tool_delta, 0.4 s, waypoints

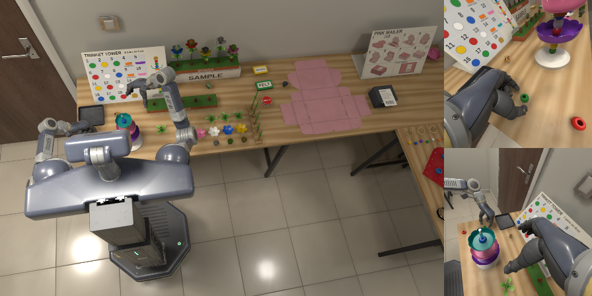R -284 1386 848, -22 93 -30, -81 0 58, 94, tips 15 -7 124, 21 101 125, 4 101 125, -12 102 122, -28 101 104. L -550 1654 766, 35 91 -24, -58 0 -82, 25, tips 15 -19 124, 15 -75 126, 6 -44 74, -10 -41 66, -22 -39 59. Base. Camera 1685, 8 91 40, 100 -8 0

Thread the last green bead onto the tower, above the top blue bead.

R500500500500500500499t500500500i500500500m500501500r500500500l500500501 L500500520500500500501t500500500i500500499m500500499r500500499l500500500 B500500500
